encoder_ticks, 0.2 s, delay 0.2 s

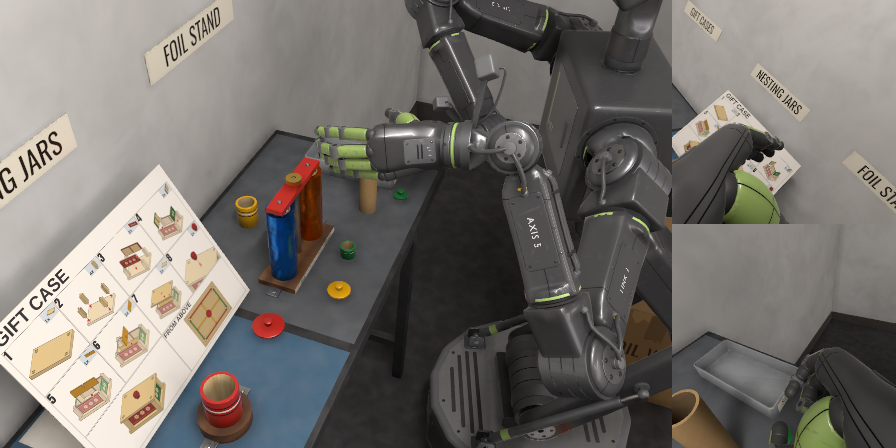R joints 112 -1 -121 129 -94 105 53, 358 -99 122, 66 -3 -75, -5 -100 -1, 15, tips 17 25 107, 17 67 108, 6 43 74, -10 40 66, -21 39 60. L joints 41 65 6 132 64 -73 108, 452 272 435, 60 -75 -26, -79 -61 -4, 96, tips 15 12 123, 21 -106 124, 4 -106 125, -13 -107 122, -28 -104 102. Torso joints 371. Base. Camera 409 1065 942, 7 -75 -66, -100 -9 0
3323,2033,676,3514,976,3243,2647,15,17,25,107,17,67,108,6,43,74,-10,40,66,-21,39,60,2518,2786,2119,3547,2773,1221,3282,96,15,12,123,21,-106,124,4,-106,125,-13,-107,122,-28,-104,102,371,0,0,2048

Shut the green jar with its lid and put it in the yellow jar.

3182,2035,657,3405,1009,3233,2680,12,17,27,107,17,67,108,6,43,74,-10,41,66,-21,39,59,2517,2786,2121,3548,2775,1221,3282,96,15,12,123,21,-106,124,4,-106,125,-13,-107,122,-28,-104,102,371,0,0,2048
